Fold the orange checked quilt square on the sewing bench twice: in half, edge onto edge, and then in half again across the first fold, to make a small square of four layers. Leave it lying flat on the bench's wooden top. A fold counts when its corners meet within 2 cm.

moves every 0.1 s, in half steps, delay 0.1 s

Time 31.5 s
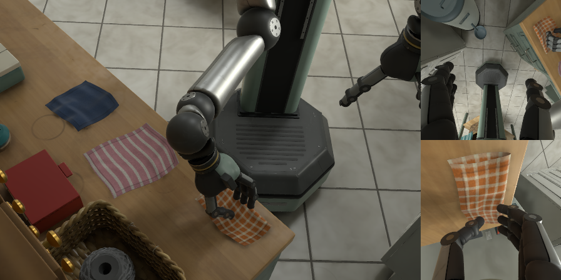C554 R523726371546588485567477570024t500479645i523520647m500520647r477520646e535679460 L590664394500600499400500501126t500576645i523426647m500426647r477426647e645572442

R501520502
R501514502
R500510503
R500504503
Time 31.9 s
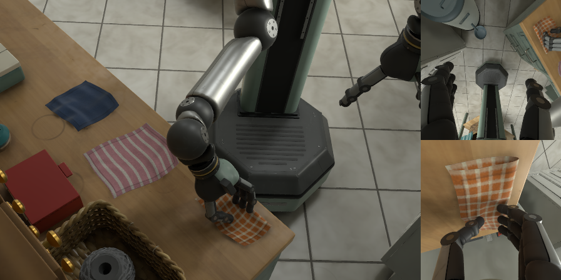C554 R523730371546588485567477570023t500479645i523520647m500520647r477520646e533680461 L590664394500600499400500501126t500576645i523426647m500426647r477426647e645572442

hold
hold
R501500502
R501502502t500499500
R500504503
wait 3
R501502502t500498500
hold
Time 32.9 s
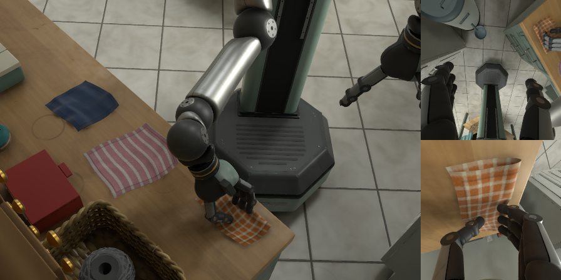C554 R523730371546588485567477570023t500479645i523520646m500520647r477520646e533680461 L590664395500600499400500501126t500576645i523426647m500426647r477426647e645572442

Re488494491
Re483492488
Re482492486
Rt500498501e480492487
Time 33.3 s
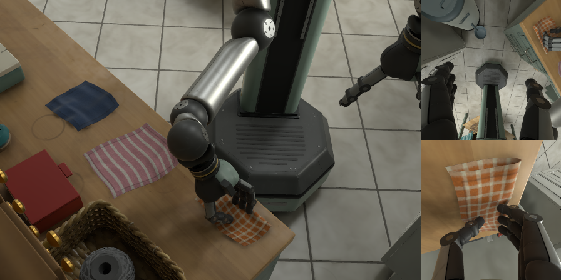C554 R523730371545588485568477570023t500479644i523520646m500520647r477520646e531679459 L590664395500600499400500501126t500576645i523426647m500426647r477426647e645572442

R501502504499504498500e484496492
R501502504499510498500e493502500
R501502504499518498500i500500501
R502502503500528500500t500498501
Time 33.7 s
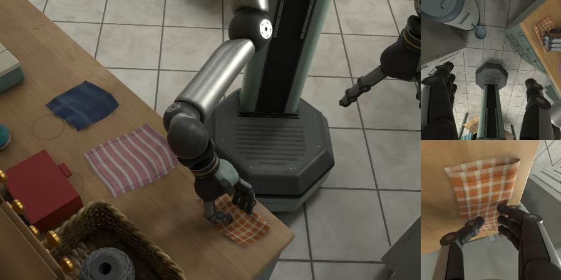C554 R523730371544588481573477565023t500479645i523520646m500520647r477520646e531679459 L590664394500600499400500501126t500576645i523426647m500426647r477426647e645572442

R502502503500534500500
R502502503499536498500t500498501
R501502504499536498500
R501502504502536499500
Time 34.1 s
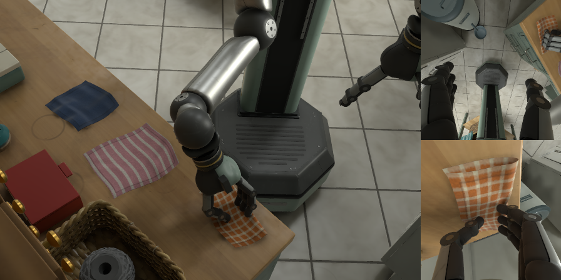C554 R523730371537588469588477541024t500478645i523519647m500520647r477520646e534685466 L590664395500600499400500501126t500576645i523426647m500426647r477426647e645572442

R501504504502536499500
R502504506499536498500i500501500e486528538
R503504508499536498500i500501500
R502504506500536500500t500498500
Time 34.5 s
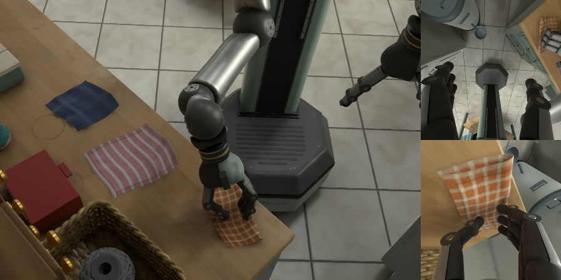C554 R523730371528588460596477517024t500478645i523520647m500520647r477520646e533690474 L590664395500600499400500501126t500576645i523426647m500426647r477426647e645572442

R500504507502536499500
R500502507500536497500
R502502506499536498500i500502500
R502502506500536500500i500501500
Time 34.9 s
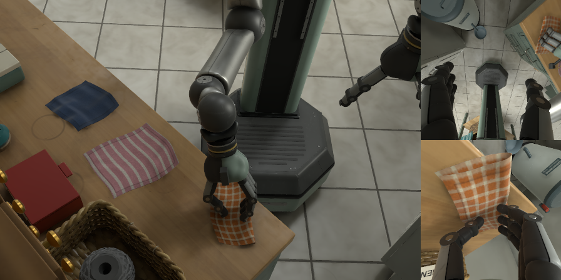C554 R523730372518588455597477494024t500478645i523520647m500520647r477520646e528695483 L590664394500600499400500501126t500576645i523426647m500426647r477426647e645572442

R502502506500536500500
R502502506499536498500
R503502508499534498500i500499500
R503504508500534500500t500499501
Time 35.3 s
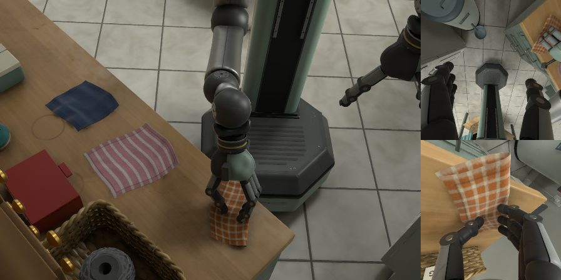C554 R523730372506587452592477469024t500478645i523521647m500520647r477520646e519698488 L590664395500600499400500501126t500576645i523426647m500426647r477426647e645572442

R502504506502536499500
R503504508500536497500
R503504508499536498500t500498501
R503504508500536500500
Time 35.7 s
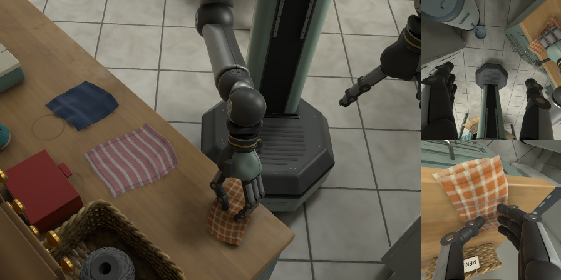C554 R523730373493587452581477446023t500479645i523520647m500520647r477520646e509697487 L590664395500600499400500501126t500576645i523426647m500426647r477426647e645572442

R502504506502532499500t500497501
R502504506502526499500
R502504506500518500500t500496501i500501500
hold
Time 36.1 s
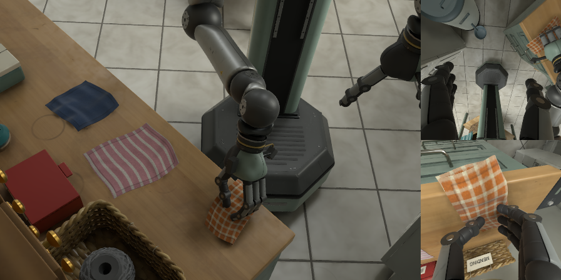C554 R523730374484587454569477431022t500480645i523520646m500520647r477520646e503695484 L590664394500600499400500501126t500576645i523426647m500426647r477426647e645572442

hold
Rt500495501
hold
R500494503502496503500t500494501
R498474504504490512500t500494502
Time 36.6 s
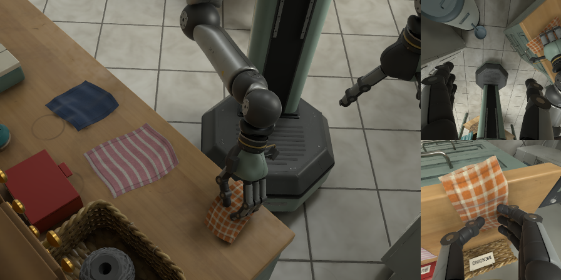C554 R523729374483588455569478431024t500478645i523520646m500520647r477520646e502695483 L590664395500600499400500501126t500576645i523426647m500426647r477426647e645572442

R500460503506486518500i500501500m500501500r500501500
R501464504507484520500t500501500
R507476510507482522500t500501499i500502500m500502500r500502500
R513484520508480524500m500502500r500502500
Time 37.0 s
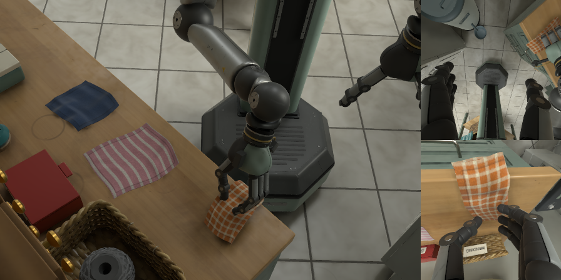C554 R523723375475587456580492440028t500475646i523521646m500521647r477521646e496691478 L589664394500600499400500501126t500576645i523426647m500426647r477426647e645572442

R519486528508480524500t500499499i500503500m500503500r500503500
R522490533508480524500i500502500r500502500
R525492537508480524500t500498500i500503500m500503500r500502500
R525494537508480524500r500502500
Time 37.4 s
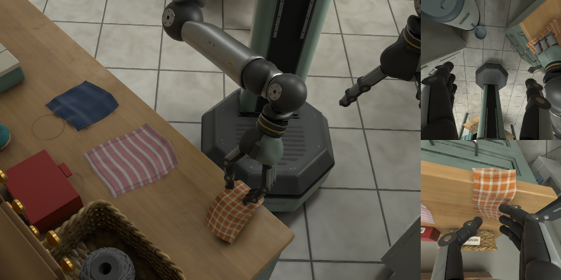C554 R528721382466584457588511453031t500475645i523524647m500524647r477524647e491687475 L589664394500600499400500501126t500576645i523426647m500426647r477426647e645572442

R522496533508480524500t500498500i500502500m500502500r500503500
R521500529509480526500t500498500r500502500
R519500526508480524500t500497500i500502500m500502500r500503500
R517502522509480523500i500502500m500502500r500502500
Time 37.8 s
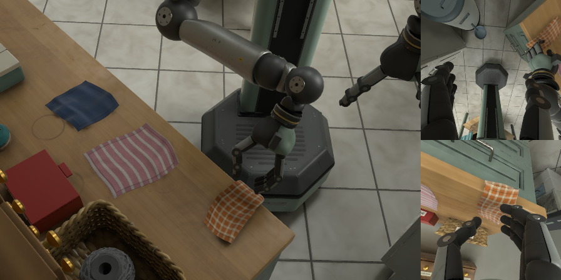C554 R532720388457578455590532471036t500472645i523526647m500526647r477527647e488684472 L590664394500600499400500501126t500576645i523426647m500426647r477426647e645572442

R517506522509480523500t500497500i500503500m500503500r500502500
R516510521508482524500r500502500
R513512520508482524500t500497500i500502500m500502500r500502500
R513512518508480524500i500502500m500502500r500502500
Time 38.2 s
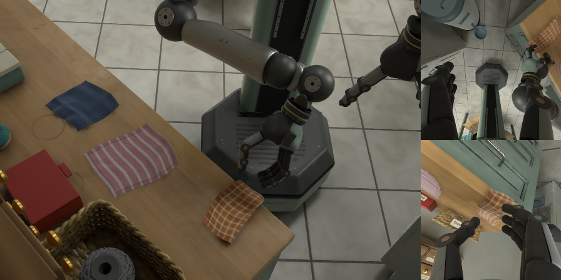C554 R535723392450573453586550486041t500470645i523529647m500529647r477529647e488682468 L590664394500600499400500501126t500576645i523426647m500426647r477426647e645572442

R511514514508480524500t500497500i500502500m500502500r500502500
R507514510508480524500i500503500m500503500r500502500
R506516508508480524500t500498500r500502500
R505518504508480524500t500498500i500502500m500502500r500502500
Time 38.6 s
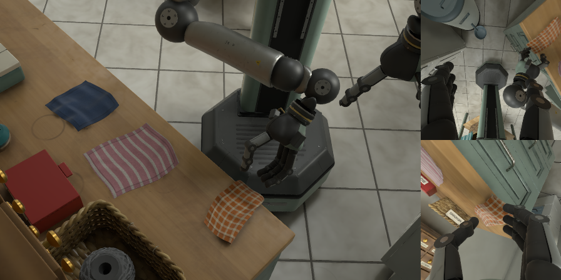C554 R537726394445566449576565502046t500467645i523531647m500531647r477531647e489679465 L590664394500600499400500501126t500576645i523426647m500426647r477426647e645572442

R503522500509480523500t500497500i500502500m500502500r500503500
R500526497509480523500i500502500m500502500
R500528497508482524500i500502500m500502500r500503500
R502526496508480524500t500498500i500502500m500502500
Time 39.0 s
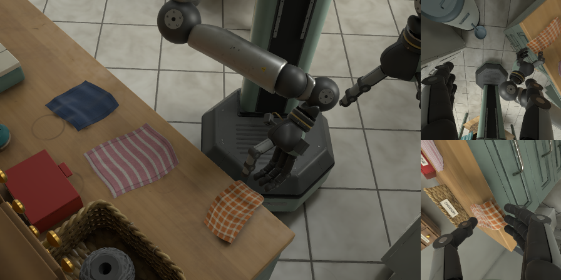C554 R537731393441560445563576516050t500465645i523533647m500533647r477533647e491677462 L590664394500600499400500501126t500576645i523426647m500426647r477426647e645572442

R500522493508480524500t500498500i500502500m500502500r500502500
R497520490509478526500
R495518486509478526500
R491514482507480522500
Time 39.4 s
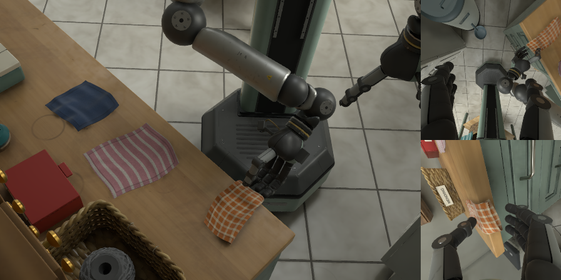C554 R536736390440552439543585530053t500464645i523534647m500534647r477535647e493674457 L590664394500600499400500501126t500576645i523426647m500426647r477426647e645572442

R487508480506486518500
R484500482
R488496487501498502500t500501500i500499500m500499500r500499500
R490494493
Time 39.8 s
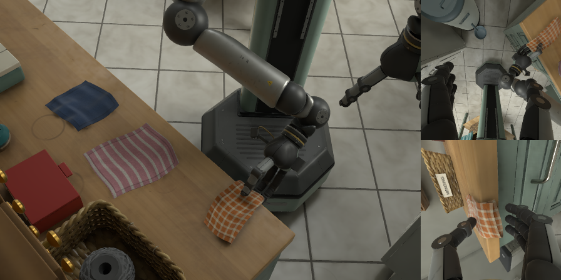C554 R533737386440549436534587535053t500464645i523534647m500534647r477535647e493671455 L590664394500600499400500501126t500576645i523426647m500426647r477426647e645572442

R496494498t500503500i500497500m500497500r500497500
R501492502t500504500i500498500r500498500
R502490503500498500500t500501500i500499500m500499500r500499500
R502488506t500503500i500496500m500496500r500497500
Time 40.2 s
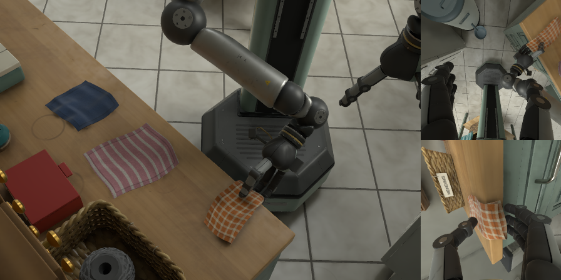C554 R533736386441549436534587535048t500466645i523533647m500532647r477533647e492671455 L590664394500600499400500501126t500576645i523426647m500426647r477426647e645572442

R504488505500498500500t500505500i500495500m500494500r500495500
R504490505500496500500i500495500r500495500
R501490504500494500500t500505500i500495500m500494500r500495500
R502490506500492500500t500505500i500495500r500495500
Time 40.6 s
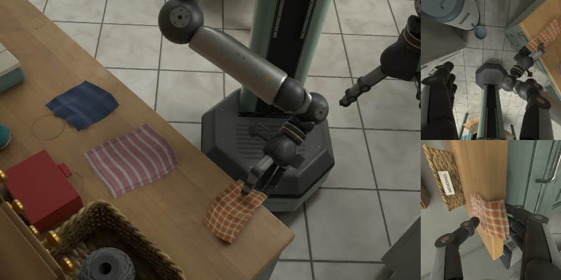C554 R534734386443549434533587536037t500471645i523527647m500526647r477527647e491670455 L590664394500600499400500501126t500576645i523426647m500426647r477426647e645572442

R504490505500490500500t500507498i500496499m500496499r500496499
R504490505499490498500t500501500i500499500m500499500r500499500
R501490504498490501500t500503500i500497500m500496500r500497500
R503490508500488500500t500503500i500496500m500495500r500496500
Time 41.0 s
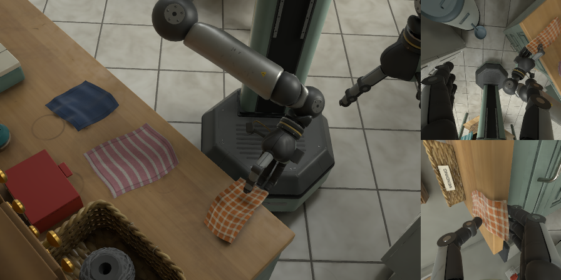C554 R534732387448549430530587538031t500474645i523524646m500523647r477525646e487668454 L590664394500600499400500501126t500576645i523426647m500426647r477426647e645572442

R502490506500490500500t500504500i500495500r500495500
R501494504t500501500i500499500m500499500r500499500
R502498503500498500500t500508498i500496499m500496499r500496499
Rt500515495i500493498m500492498r500493498
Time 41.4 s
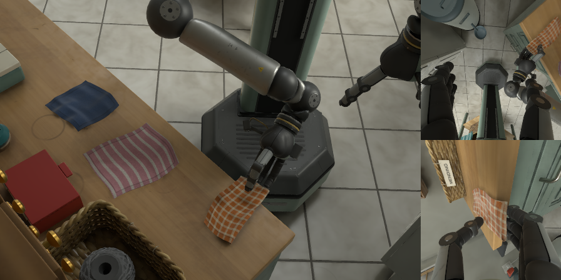C554 R535731388452549427528587540023t500478644i523520646m500519646r477521646e485666454 L589664394500600499400500501126t500576645i523426647m500426647r477426647e645572442

Rt500516494i500492497m500491497r500492497
Rt500497502i500501501m500502501r500500501
hold
Ri500505503r500504502
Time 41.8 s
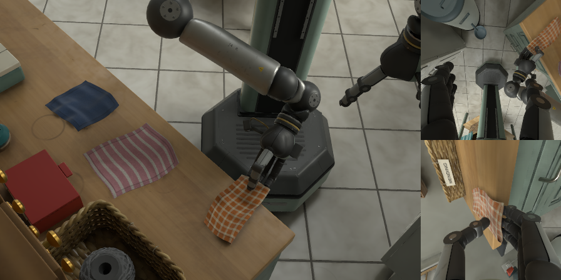C554 R535731388452549427528587540016t500483644i523518646m500517646r477518646e485666454 L590664395500600499400500501126t500576645i523426647m500426647r477426647e645572442

hold
Ri500501500
Rm500501500
Rt500502500i500497499m500498500r500498500
R501500502t500503499r500499500
R502502503t500501500i500499500m500499500r500500501
R501504504t500503500i500497500m500497500r500497500
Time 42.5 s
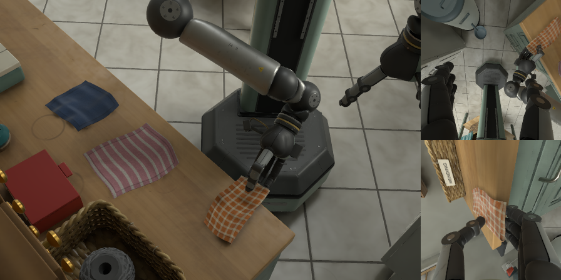C554 R535732388452549427528587540018t500481645i523518646m500517647r477518647e486666454 L590664394500600499400500501126t500576645i523426647m500426647r477426647e645572442

R502504506t500504500i500495500m500495500r500495500
R502502503m500495500r500494500
R502502503t500505500i500495500m500495500r500495500
R504500505t500504500i500495500m500495500r500495500
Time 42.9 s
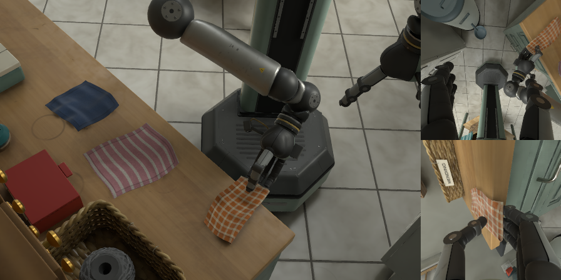C554 R535733388452549427528587540010t500485645i523514646m500513647r477513647e486666454 L590664394500600499400500501126t500576645i523426647m500426647r477426647e645572442

R504498509t500504500i500495500m500495500r500494500
R507496512t500504500i500495500m500494500r500495500
R508496514t500504500i500495500m500494500r500494500
R510496513t500504500i500495500m500494500r500494500
